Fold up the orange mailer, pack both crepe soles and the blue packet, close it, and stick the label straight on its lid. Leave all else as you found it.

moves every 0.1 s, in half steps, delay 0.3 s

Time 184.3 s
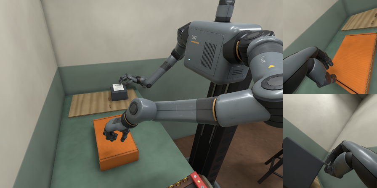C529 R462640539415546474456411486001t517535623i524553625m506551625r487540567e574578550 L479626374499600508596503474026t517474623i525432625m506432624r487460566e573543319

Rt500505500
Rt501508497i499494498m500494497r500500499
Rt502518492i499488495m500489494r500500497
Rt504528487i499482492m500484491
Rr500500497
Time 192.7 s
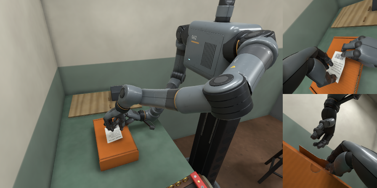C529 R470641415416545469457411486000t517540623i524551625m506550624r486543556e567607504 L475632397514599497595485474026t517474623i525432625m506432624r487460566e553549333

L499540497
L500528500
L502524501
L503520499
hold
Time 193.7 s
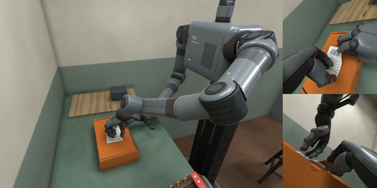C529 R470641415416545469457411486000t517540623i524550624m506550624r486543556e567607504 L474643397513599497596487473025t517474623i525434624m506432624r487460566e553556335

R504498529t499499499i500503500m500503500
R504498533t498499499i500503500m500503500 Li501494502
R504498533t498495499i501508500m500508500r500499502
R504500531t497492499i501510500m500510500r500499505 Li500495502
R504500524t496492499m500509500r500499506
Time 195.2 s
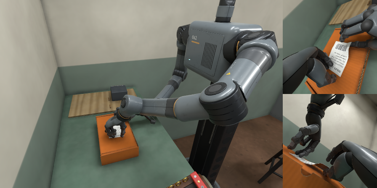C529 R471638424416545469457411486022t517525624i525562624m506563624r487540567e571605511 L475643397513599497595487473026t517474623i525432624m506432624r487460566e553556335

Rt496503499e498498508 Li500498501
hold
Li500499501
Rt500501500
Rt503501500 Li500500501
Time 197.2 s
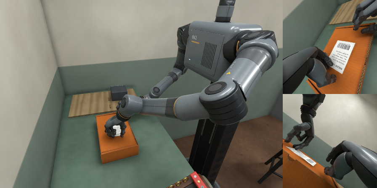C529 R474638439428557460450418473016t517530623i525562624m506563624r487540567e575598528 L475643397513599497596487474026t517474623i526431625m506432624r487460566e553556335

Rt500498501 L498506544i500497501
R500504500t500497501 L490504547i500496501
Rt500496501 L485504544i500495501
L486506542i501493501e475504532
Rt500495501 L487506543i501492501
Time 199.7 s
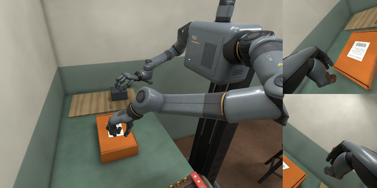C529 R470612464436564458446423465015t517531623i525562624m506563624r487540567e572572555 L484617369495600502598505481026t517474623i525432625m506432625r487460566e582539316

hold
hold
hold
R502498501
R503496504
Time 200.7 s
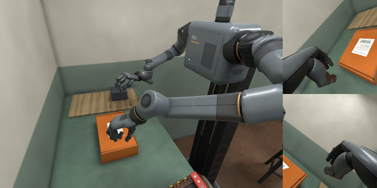C529 R470611464436564458446423465015t517531623i525562624m506563624r487540567e573571555 L484616365494600502598507481026t517474623i525432625m506432625r487460566e584538315

Rt500488500i501513500m500512500 Lt500512501i501489500m500489500
Rt500483500i502517500m500517500 Lt500516500i502484499m500484499
Rt500482500i502518500m500518500 Lt500518500i502483500m500482500
Rt500481500i502518500m500518500 Lt500514500i501487500m500487500
Rt500487500
hold
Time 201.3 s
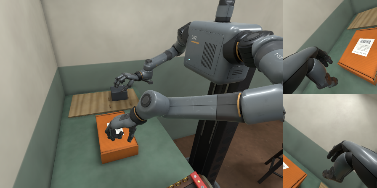C529 R470611464436564458446423465042t517518623i526576624m506577624r487540567e573571555 L484616365494600502598507481051t517487624i527419625m506419625r487460566e584538315

hold
hold
hold
hold
hold
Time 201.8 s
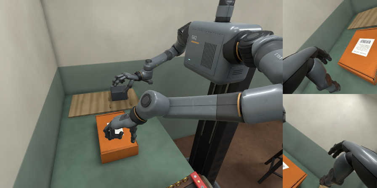C529 R470611464436564458446423465073t517502624i528591624m506591624r487540567e573571555 L484616365494600502598507481073t517498624i528409625m506409625r487460566e584538315

hold
hold
hold
hold
hold
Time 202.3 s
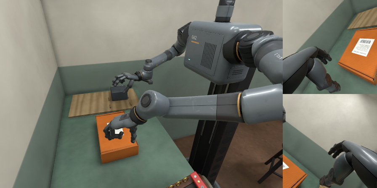C529 R470611464436564458446423465073t517502623i528592624m506591624r487540567e573571555 L484616365494600502598507481073t517498624i528409625m506409625r487460566e584538315

done
